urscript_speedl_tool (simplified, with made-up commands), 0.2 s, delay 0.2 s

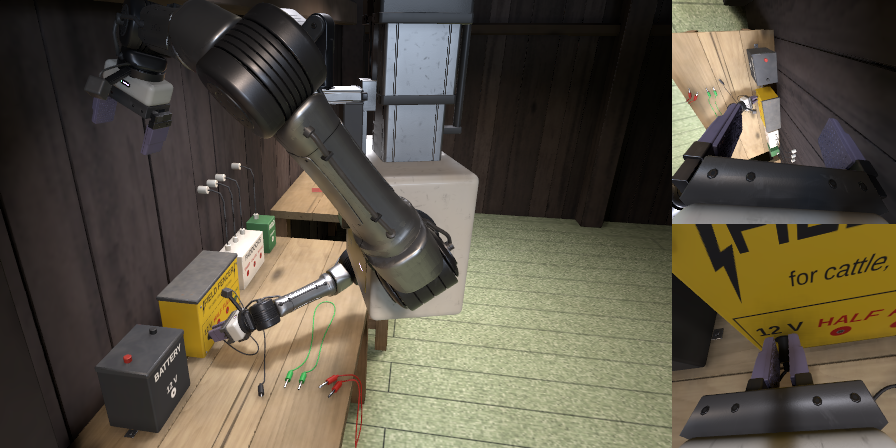R -349 823 1129, -87 48 15, 17 0 99, 15. L -346 152 765, -40 91 13, -84 -42 34, 94. Base. Camera 887, 0 39 92, 100 0 0

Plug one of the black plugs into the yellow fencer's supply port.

right: speedl(in_tool([0.000, 0.000, 0.000, 0.00, 0.00, 0.00]), a=5)
right: rq_move(180)
left: speedl(in_tool([0.000, 0.000, 0.000, 0.00, 0.00, 0.00]), a=5)
left: rq_move(0)
set_base([0.000, 0.000, 0.00])
